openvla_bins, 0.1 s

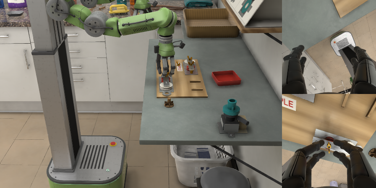R 112 -100 1568, 2 88 47, 30 45 -84, 22, tips 18 -19 147, 18 19 147, -18 19 147, -18 -19 147. L 12 -377 1858, 3 89 46, -57 40 -72, 126, tips 18 74 147, 18 -74 147, -18 -74 147, -18 74 147. Base. Camera 726, -3 -88 -48

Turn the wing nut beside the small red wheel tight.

129 128 128 128 130 129 37 128 130 128 128 125 128 128 125 128 128 130 128 128 128 128 128 128 128 255 128 128 128 128 128 128 128 128 128 128 128 128 128 128 128
